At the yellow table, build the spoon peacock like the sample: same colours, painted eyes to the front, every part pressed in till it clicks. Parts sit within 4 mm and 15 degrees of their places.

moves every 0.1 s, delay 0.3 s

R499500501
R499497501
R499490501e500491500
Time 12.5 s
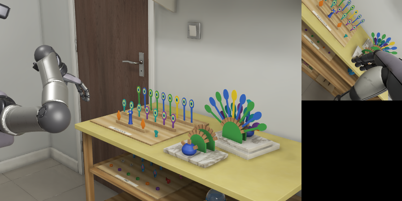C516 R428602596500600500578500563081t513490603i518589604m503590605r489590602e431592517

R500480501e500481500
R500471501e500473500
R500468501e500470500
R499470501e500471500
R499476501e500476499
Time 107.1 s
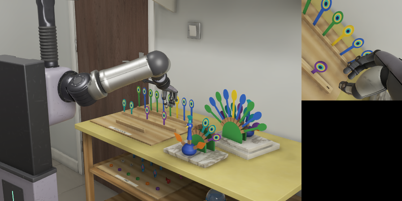C516 R519637696498600501572500569014t512526604i520553605m505552606r492534555e504569607

R497501503
hold
hold
hold
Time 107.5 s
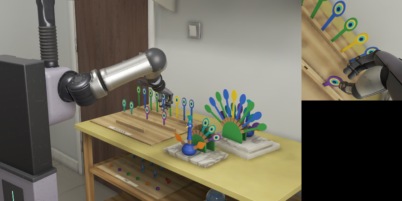C516 R516642704499600499573501568014t512526604i520553605m505552606r492534555e502569618

hold
R499499499
hold
hold
R499499499
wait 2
R499506500
R499514500e503509502
R499520500
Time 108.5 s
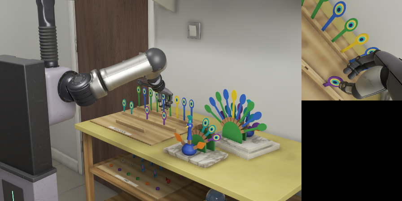C516 R515642704499600500573501568014t512526604i520553605m505552606r492534555e502569617

R499521500t500503500i500496500m500495500
R499516500t500504500i500495500
R499512500500501499500i500495500m500494500
R499508500t500504501i499494500m500494500
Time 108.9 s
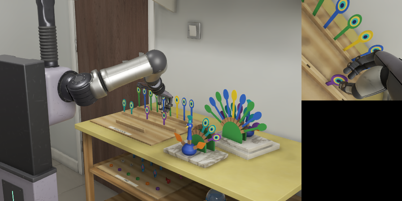C516 R515646704499600499573501568014t512526604i520553605m505552606r492534555e503571618

R499507500i499494500m500494500
R499505500500500500500t500504500i500494500
Rt500503499i500498499m500499499
R499496500t502518493i498493496m499493495r500500499
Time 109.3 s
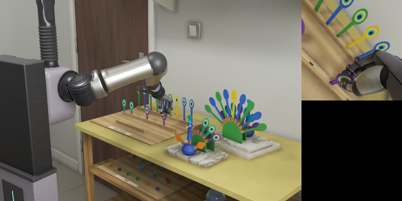C516 R516650704499600500573501568003t513531605i520546606m505545606r492534555e503573619

R499489499t504531484i496487493m499486491r500500497
R499483498t506539475i495481490m498481487
R500480495t506537476
R504480487r500500498
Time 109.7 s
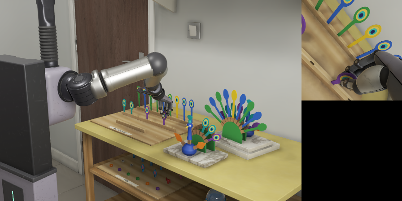C516 R516651704499600499573501568000t513533604i520543605m505543605r492534555e503574620

R508479477i495481489r500500498
R513477464501499499500r500500498
R517474453e504502441
R520472444502499498500r500500498e502509430
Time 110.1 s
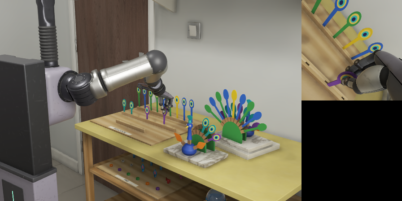C516 R516646702499600500573501568000t513534604i519543605m505543605r492534552e503571617

R522473439e498517424
R522474437502499498500e494529424
R522476436502499498500i495482490r500501498
R523477436502499498500
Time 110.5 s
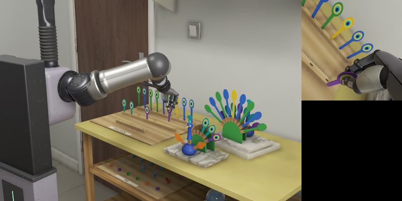C516 R522637687501600501573499568000t513534604i520543605m505543605r492534550e504571601

R524479436502499498500
R525482436502499498500
R526486435r500501499
R527489435501499498500
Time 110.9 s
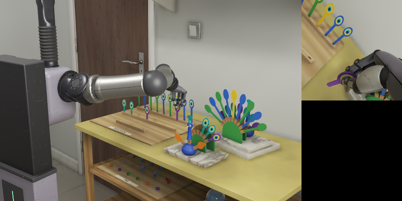C516 R530630667503600504572495569000t513534604i519543605m505543605r492535548e501582577

R528492437501499499500
R526494443501499499500
R523497452
R519500463500500499500
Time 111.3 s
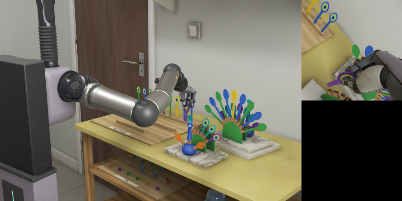C516 R538625647505600507571492570000t513534604i519543605m505543605r492535547e493604562

R514502473500500499500
R508502484
R504501492
hold
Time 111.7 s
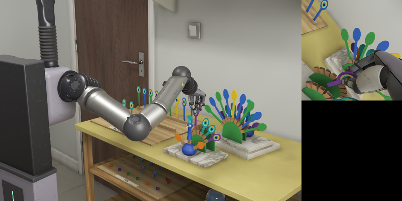C516 R545624632505600508570491571000t513534604i519543605m505543605r492536547e487615558

hold
hold
hold
hold
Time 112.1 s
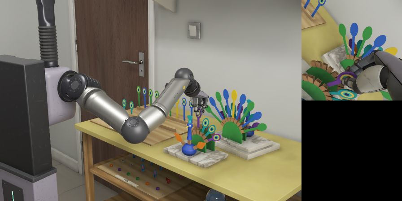C516 R547625628506600508570490571000t513534604i519543605m505543605r492536547e485617558

hold
R499500502
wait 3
R500502502498501501500
R501505502497501502500
R501507502497501502500
R501508501
R500508501
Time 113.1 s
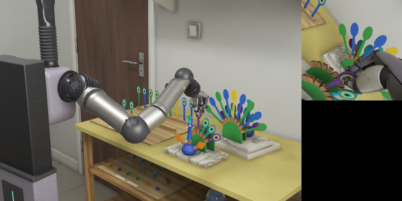C516 R547625629506600508570490570000t513534604i519543605m505543605r492536547e486616558

R499510501
R499511501
R499513501
R499513501
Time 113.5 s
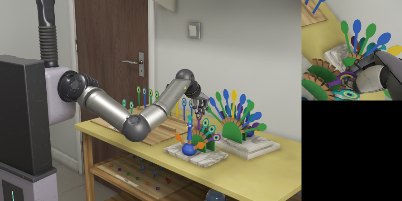C516 R548628629504600505571494570000t513534604i519543605m505543605r492536547e486615558

R499513501
R499510500
R500508500
R501502500
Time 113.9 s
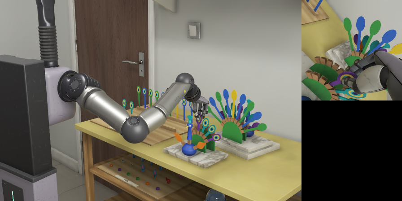C516 R548631629504600505571494570000t513534604i519543605m505543605r492536547e485616557

R500496501
R500495501
hold
hold
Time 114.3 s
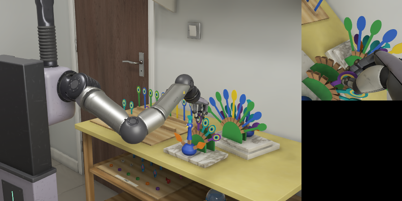C516 R547632629505600505571493570000t513534604i519543605m505543605r492536547e485617557

R499496501500500500500
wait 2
R499498501t502520491i498490496m499490495
R499499501t500501500i500499500m500499500
R499498501t500499500i500501500m500501500
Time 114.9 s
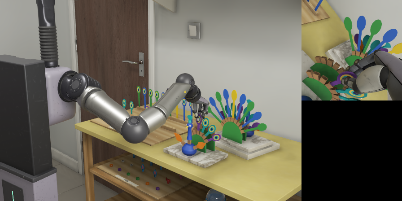C516 R548632629503600505571494570000t513534604i519543605m505543605r492536547e485616557

R499497501t500498499i499503499m499503499
R499490500t500498499i499504499m500504499
R499483500t500494500i500507500m499508500r500499502
R499477501t500494500r500499504
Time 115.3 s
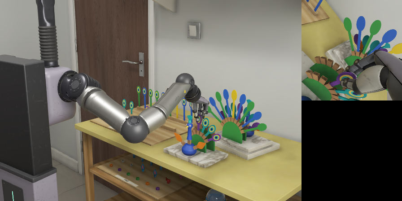C516 R548631629504600505571494570001t513531605i520545606m506544606r492536547e485616557

R498476504t500496500r500498505e508493505
R493479511t500499500r500499505
R487483521i500501500r500500505
R479486533499500500500
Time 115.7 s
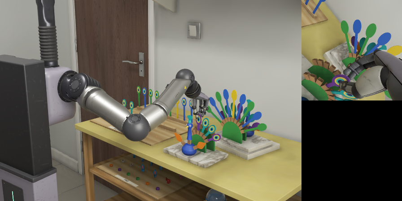C516 R547626629504600505571494570013t513526604i520551605m505552605r492534549e486614557

R472487544
R467487553499500501500
R463489558
R462491560
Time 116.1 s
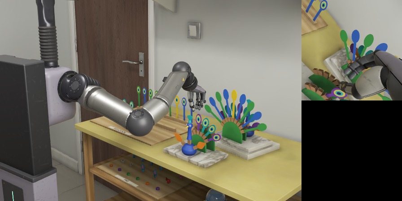C516 R544621636504600505571494570015t513526604i520552605m505553605r492534555e489611559

R461493561499501501500
R461496562
R460498562
R460501562500500501500
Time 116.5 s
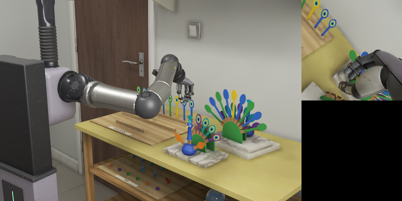C516 R533617653503600503571495570015t513526604i520553605m505553605r492534555e496598564

R460503562500500501500
R461506562500500501500
R461508562500500501500
R461511562499500501500
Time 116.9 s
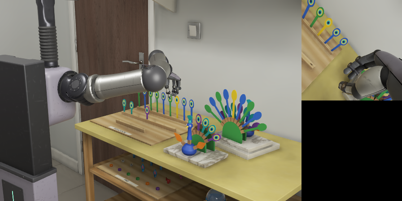C516 R522617670502600502572497569015t513526604i520553605m505553605r492534555e501578577

R461512561e492478571
R460515561e489486571
R460516560500500501500e486493570
R461518560e483499569
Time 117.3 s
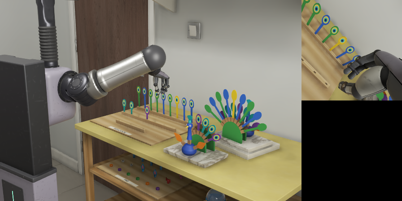C516 R509620692501600501572498569015t513526604i520553605m505553605r492534555e501564598

R462520559500501501500e479504568
R462521559e476509566
R462522559e473515564
R462524558500500500500
